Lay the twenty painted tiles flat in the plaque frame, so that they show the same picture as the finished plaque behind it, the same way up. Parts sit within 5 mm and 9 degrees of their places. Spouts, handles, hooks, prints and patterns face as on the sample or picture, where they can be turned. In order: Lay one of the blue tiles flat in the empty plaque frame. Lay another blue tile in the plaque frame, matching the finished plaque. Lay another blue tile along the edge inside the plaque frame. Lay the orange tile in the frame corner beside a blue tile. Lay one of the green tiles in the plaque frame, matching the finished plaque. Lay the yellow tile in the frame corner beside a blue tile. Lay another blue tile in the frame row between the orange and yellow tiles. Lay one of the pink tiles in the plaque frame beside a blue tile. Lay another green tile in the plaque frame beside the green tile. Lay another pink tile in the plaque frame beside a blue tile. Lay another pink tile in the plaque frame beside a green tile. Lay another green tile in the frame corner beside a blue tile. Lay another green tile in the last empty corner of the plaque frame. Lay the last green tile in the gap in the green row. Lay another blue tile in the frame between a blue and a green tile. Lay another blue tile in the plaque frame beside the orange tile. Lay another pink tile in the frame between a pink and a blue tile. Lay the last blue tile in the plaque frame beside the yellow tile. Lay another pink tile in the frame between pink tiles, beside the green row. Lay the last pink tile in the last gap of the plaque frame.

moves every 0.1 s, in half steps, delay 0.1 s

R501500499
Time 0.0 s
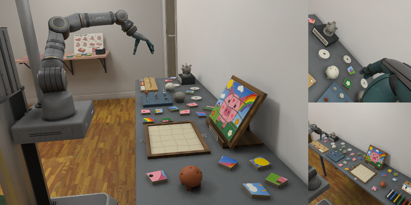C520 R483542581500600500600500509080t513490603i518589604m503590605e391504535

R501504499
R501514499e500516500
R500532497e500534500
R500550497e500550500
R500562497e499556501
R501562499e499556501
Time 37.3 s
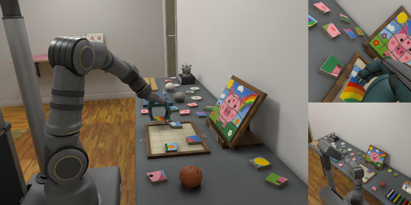C520 R502592466500600501600500500040t513511605i520564605m506564606e448517395

R577498389500496500500
R577498389500496500500
R577500391
R575500393500496500500
R574500397499496499500
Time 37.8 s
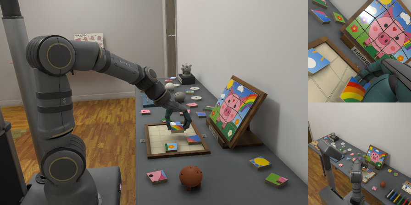C520 R518592443499600501600501503040t513511605i520564605m506564606e439516388

R560500412
R548502431
R529508457500498500500
R514514479
R505514493
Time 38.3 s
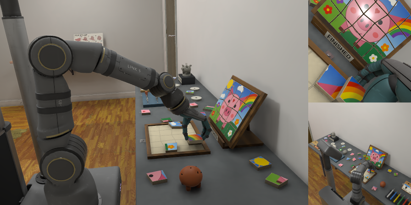C520 R530593425500600501600500505040t513511605i520564605m506564606e440516387

hold
hold
hold
hold
R501502499500502500500
R503504500
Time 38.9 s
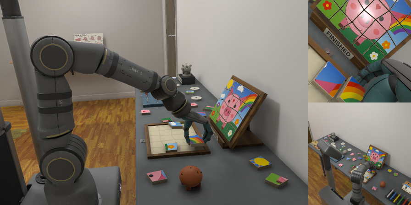C520 R530595424500600501600500506040t513511605i520564605m506564606e441516387

R503508500
R501512499
R501514499
R501516499
hold
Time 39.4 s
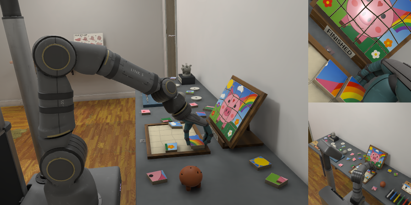C520 R531597425500600501600500505040t513511605i520564605m506564606e442516387

hold
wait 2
R501500499t501506499i500497499m500497499
R501502499t500501500i500499500m500499500
Rt500499500i500501500m500501500
R500498500t500499500i500502500m500502500
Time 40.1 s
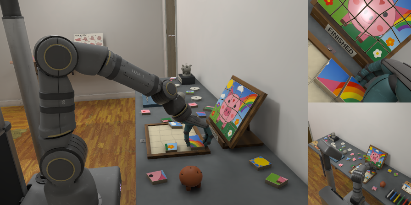C520 R531598425500600501600500505041t513510604i521564605m506564606e443516387

R500494500t500498500i500503500m500503500
R500488500t500497500i500503500m500503500
R500480497t500495500i500507500m500508500
R503472494500502500500t500497500m500506500
R513462485500508500500
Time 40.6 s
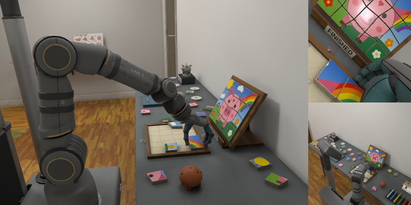C520 R531597425500600501600500505049t513507605i521568605m506569606e442516387

R528460471500518500500
R550468448500532500500i499501500
R570484428499544501500
R586494413500554500500
R592498405500560500500t500501500
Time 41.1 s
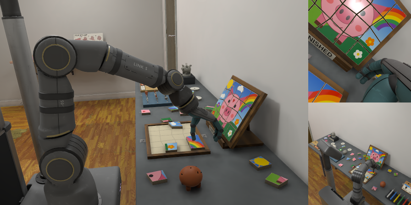C520 R537590417500600501599500489055t513505605i520573605m506573606e444516387

R593500403500562500500
R595500402500562500500
R595500402499560499500
R593500403499560499500
R589500407499558499500
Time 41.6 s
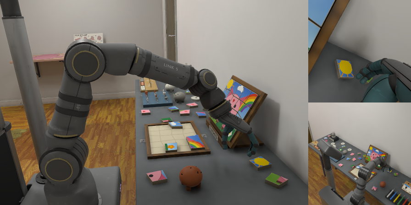C520 R557590397499600501585501447054t513506604i520573605m506573606e461520387

R583504416499554499500
R565510432499542499500
R546518452499530499500
R525514474
hold
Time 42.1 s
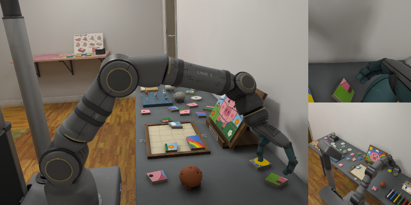C520 R573591380500600501561501421054t513506604i520573605m506573606e478530387

hold
hold
hold
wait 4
R500520500t500505500i500495500m499495500
R500538500
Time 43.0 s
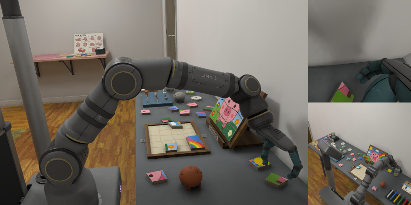C520 R574592379500600500559500419054t513506604i520573605m506573606e480531387

R500550500i500495500m500494500
R499544499t500505500i500495500m500494499
R499528499i500495500m500494499
Rt499504500i500495500m500494500
Rt499504500i500495500m500495500
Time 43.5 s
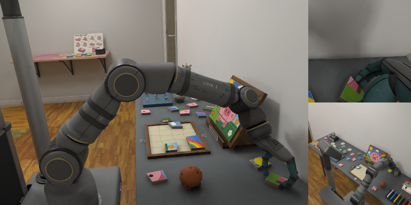C520 R574600379500600500559500419040t513512605i520565605m505564605e481532387

Rt500504500i500495500m500495500
Rt500501500i501500500m500499500
Rt501505499i500499499m500498499
Rt501509498i500497499m500497498
Rt501512498i499495499m500495498
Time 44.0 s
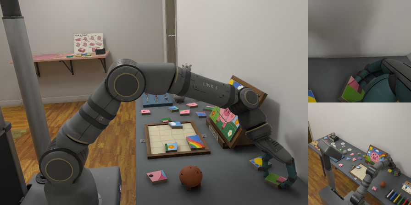C520 R574601379500600500559500419035t513514605i520562605m505561605e481532387

Rt500510499
R501498499t500510499i499494500m500494499
R501488499i500494499
R500474500
R494458505500502500500
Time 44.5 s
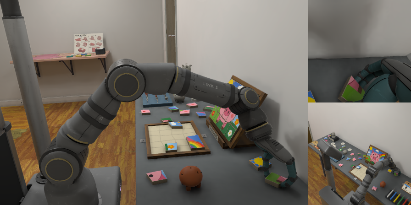C520 R574600379500600500559500419033t513515605i520561605m506560605e481532387

R487450512500504500500
R466460531500508500500
R444476551500514500500
R421492573501520501500e458472517
R409498584501522501500t501512498
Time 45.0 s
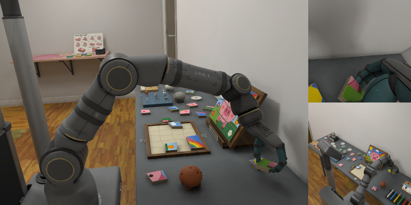C520 R568592385501600500554500416033t513515605i520561605m506560605e477529389

R403500589501524501500
R403500592500524500500
R401500594500524500500
R400500592499524501500
R400500592500524503500
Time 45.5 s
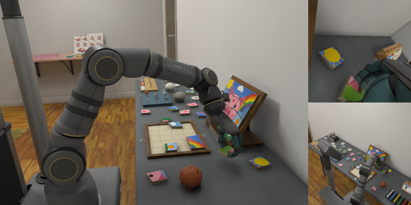C520 R548592405501600501539500408033t513515605i520561605m506560605e468524393

R401500594500526503500
R401500594501526501500
R401500594501526501500
R400500592501524501500
R400500592501524501500
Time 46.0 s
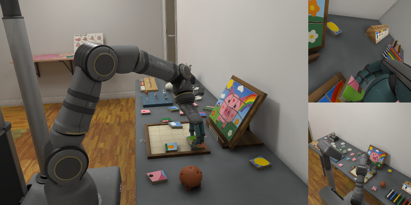C520 R527592425501600501521500402033t513515605i520561605m506560605e463522398

R400500592499524501500
R401500594499524501500
R403500592499524501500
R407500588501524501500
R419500575501520501500
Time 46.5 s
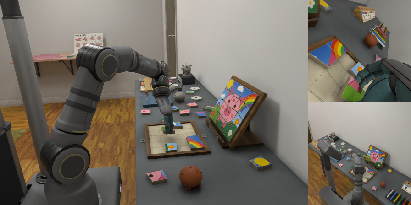C520 R505592445501600500504500400033t513515605i520561605m506560605e462524406

R437502558501516501500
R462510535
R482518516
Rt502511498
R499508499
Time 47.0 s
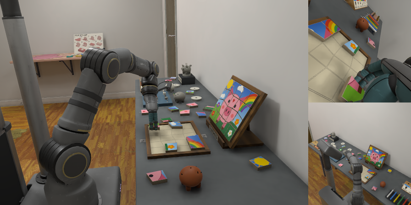C520 R495594455501600500495500400033t513515605i520561605m506560605e462527412

hold
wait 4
R503498497
hold
hold
R502502496
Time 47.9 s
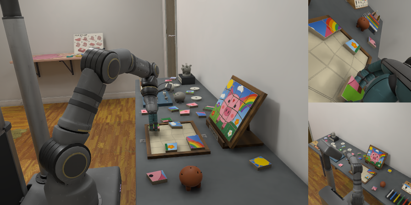C520 R495595455501600500495500400033t514515604i520562605m506560605e462527412

R500504494
R500510494
R502514496
R500518497
R500518497
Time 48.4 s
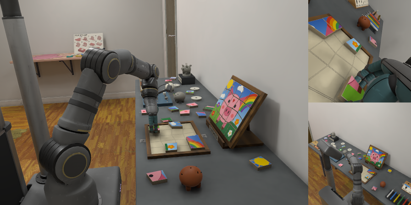C520 R495597454501600500495500400033t514515604i520562605m506560605e462527412

hold
R501506499
R501500499
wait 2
Rt500506499i499498499m500498499
R501500499t501500500i500499500m500499500
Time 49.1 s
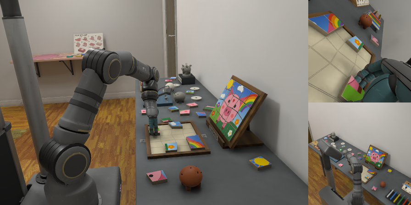C520 R495599454501600500495500400033t514515604i520562605m506560605e462528413

R501500499500498500500t500499500i500501500m500501500
R501498499t500498500i500502500m500502500
R500494497t500498500i500502500m500503500
R500488497t500497500i500503500m500503500
R501478499t499493500i500508500m500510500
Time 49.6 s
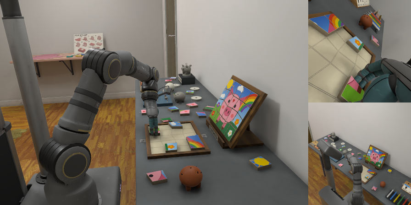C520 R495599454501600500496500400038t514512605i520564605m506562605e462528413

R504464496500498500500t499489500i500512500m500514500
R522440485500486500500t499491500
R539420469500472500500i500506500
R572418448501452499500
R595434432500434500500i500501500
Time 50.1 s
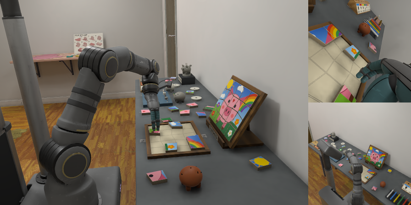C520 R498590453501600500503500400061t513502605i520576605m506576605e460526410

R612460421500422500500
R617482417500418500500
R618494416500416500500
R618498413499416499500
R620500414499416499500
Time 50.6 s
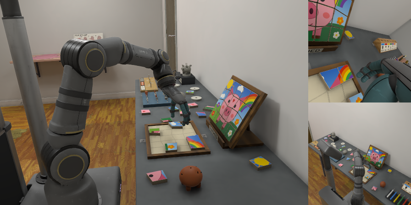C520 R520581437500600501553501415063t513501605i520576605m506577605e454519397

R620500414501416499500
R619502417501416499500
R618502416501416499500
R618504416501416499500
R620510414501416499500
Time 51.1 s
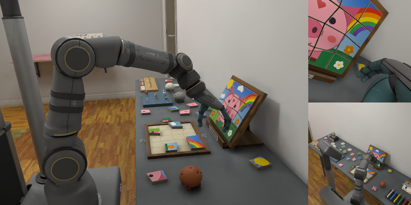C520 R544581419499600501592501462063t513501605i520577605m506577605e452518390

R621530416501418499500
R614552420502422496500e598538450
R592560434502438496500e590542444
R566552453503456497500
R535530476503476497500
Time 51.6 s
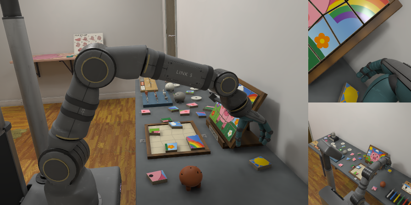C520 R568588402499600499598502519063t513501605i520577605m506577605e468523382

R516514491
hold
hold
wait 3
R499502501
hold
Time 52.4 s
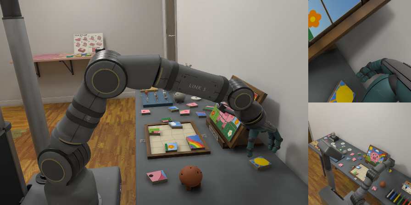C520 R572592399500600500596500529063t513501605i520577605m506577605e473526378

hold
hold
R501518499t500503500i500496500m499497500
R501536499t500505500i500494500m499495500
R501548499i500494500
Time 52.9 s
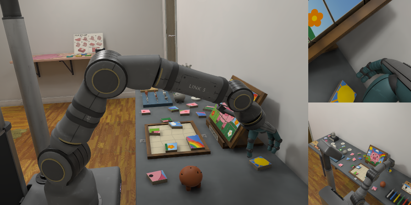C520 R572594399500600501596500529060t513502605i520575605m505576605e473526378

R500542500t500505500i500494500m500495500
R499528499t500505500i500494500m500495500
Ri500494500m500495500
Rt500504500i500495500m500495500
Rt500504500i500498500m500495500
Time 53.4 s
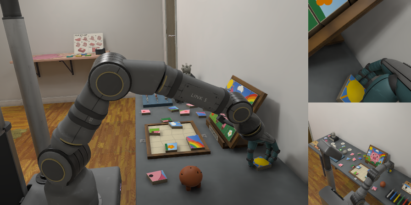C520 R572601399500600501596500529046t513508605i520566605m505568605e475528378

Rt500499500i500501500m500495500
Rt500501500i499500500m501500500
Rt500505500i499497500m500499499
Rt500510499i499495500m500497499
Rt501512499i500494500m500495499
R500496500
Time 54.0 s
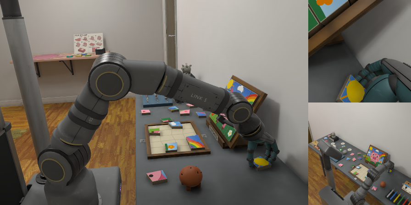C520 R572601399500600501596500529043t513510604i520565605m505566605e475528378

R500486500t501512499i500493499m500493499
R499470501
R491442505500496500500
R477416513500488500500m500494499
R451396529500474500500
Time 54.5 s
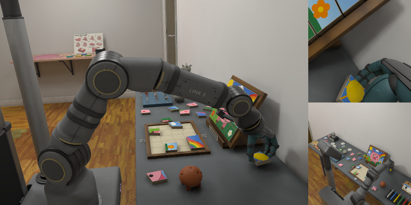C520 R571595400500600501595500530042t513510605i520564605m506565605e473527378

R423392546499462501500
R405410565499450501500
R398434578500444503500
R402464585501440501500
R407484591501440501500
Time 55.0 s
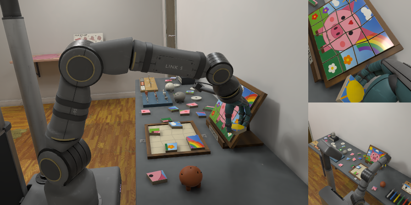C520 R554576412500600500582501558042t513510605i520564605m506565605e460520380

R414496596501440501500
R421502600501440501500
R431502605501440501500
R439502611500440500500
R447504617500440500500
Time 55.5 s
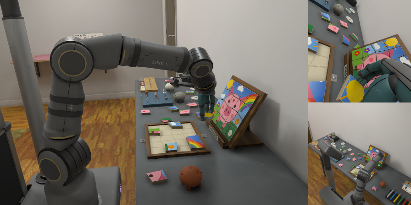C520 R537575433500600500549500587042t513510605i520564605m506565605e454518383

R453512620500440500500
R462532624501440501500
R469556623501444501500
R478580610501452501500
R485590587500462500500
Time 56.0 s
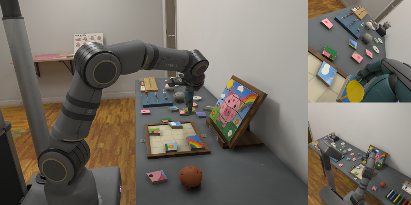C520 R529581459499600499508501600042t513510605i520564605m506565605e466522385

R492578553500476500500
R497558527
R501530507
hold
R500500497501500499500
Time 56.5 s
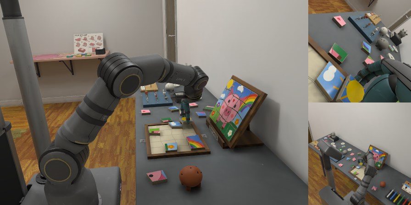C520 R527595469499600499494501600042t513510605i520564605m506565605e478530389

R500498497
hold
hold
R500500500500502500500t502512499m499494499
R500502500500504500500
R500508500
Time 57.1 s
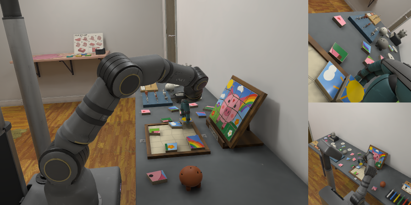C520 R527595468500600499494501600042t513510605i520564605m506565605e478530389

R501512499500504500500
R501514499
R500514497
hold
hold
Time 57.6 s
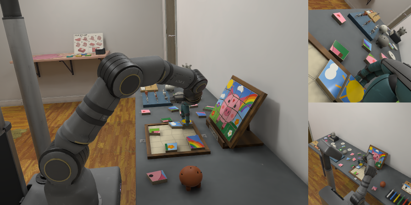C520 R527597469500600499496501600042t514509605i520564605m505565606e478530389

R500500500
hold
hold
R501500499500496500500t500509499i500496499m500496499
R501500499500494500500t500503500i500499500m500499500
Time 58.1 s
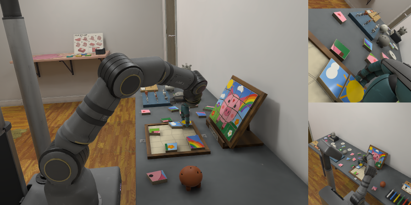C520 R527598469500600499496501600042t514509605i520564605m505565606e478530389

Rt500499500i500501500m500501500
R500496500t500499500i500501500m500501500
R499494499t500498500i500502500m500502500
R499488499t500498500i500503500m500503500
R500482497501502501500t500495500i500507500m500507500
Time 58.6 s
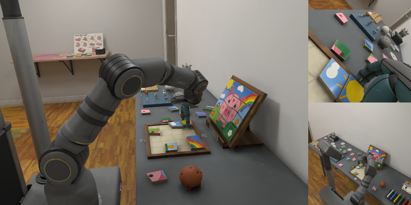C520 R527598469500600499494501600046t514507605i520566605m505567606e479531389

R501472499501506501500t499493500i500510500m500510500
R501448499t499496500
R499426499
R499424499
R500440497
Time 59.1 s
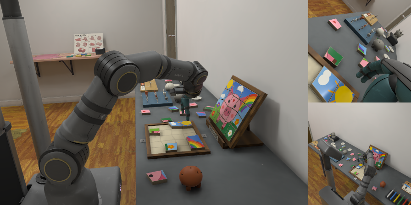C520 R527588469499600500496500600062t513502605i520576605m505577606e476529389

R501466499
R501484499
hold
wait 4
R503498497
hold
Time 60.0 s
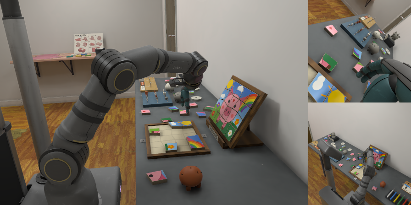C520 R527582469499600500496500600062t513502605i520577605m505577606e475527389

hold
hold
hold
B500503500
B500509500
B500517500
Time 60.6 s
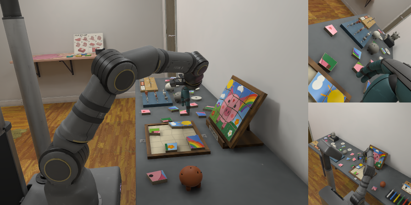C520 R527582469499600500496500600062t513502605i520577605m505577606e475528390

R499500501 B500524500
B500531500
B500538500
B501544500
B501550500
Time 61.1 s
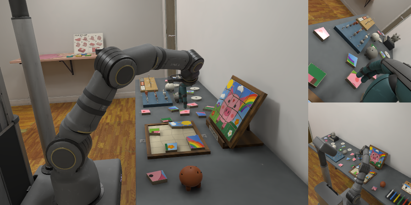C520 R526582483499600500496500600062t513502605i520577605m505577606e474527402

B501555500
B500560500
B500565500
B500569499
B501573499
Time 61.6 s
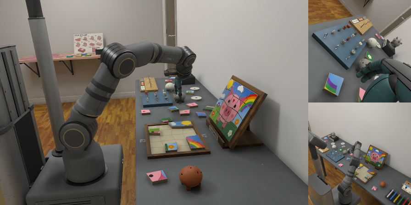C520 R524582512499600500496500600062t513502605i520577605m505577606e472527430

B501575500
B501577500
B500579500
B500580500
B501580500
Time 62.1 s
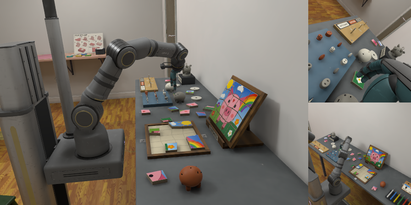C520 R521582550499600500496500600062t513502605i520577605m505577606e469527467

B501579499
B501579499
B500577500
B500574500
B500571500
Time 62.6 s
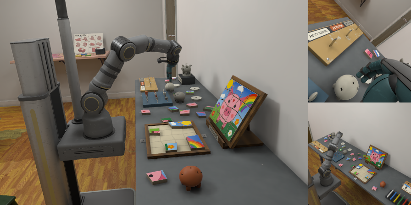C520 R518582589499600500496500600062t513502605i520577605m505577606e466527506

B501568500
B501564500
B501558500
B500553500
B500547500
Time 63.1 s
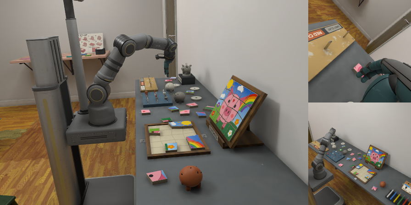C520 R516582621499600500496500600062t513502605i520577605m505577606e464527539

B500542500
B501535500
B501528500
B500521499
B500514500
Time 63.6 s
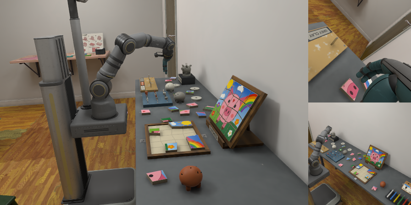C520 R515582639499600500496500600062t513502605i520577605m505577606e462527559

hold
hold
hold
hold
hold
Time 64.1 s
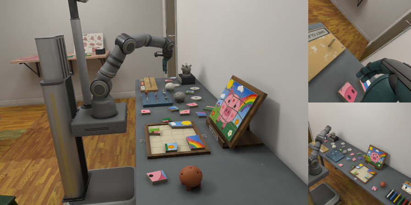C520 R515582641499600500496500600062t513502605i520577605m505577606e462527562

hold
R504502510500506500500
R510506526500512500500
R522516553500524500500
R532524579500534500500
R538530601500544500500
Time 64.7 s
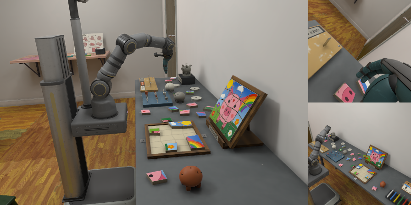C520 R516583645499600500502500600062t513502605i520577605m505577606e463529565

R543532612501550499500
R543532612501550499500
R540530605501548499500
R531524583501538499500
R520516557501526499500
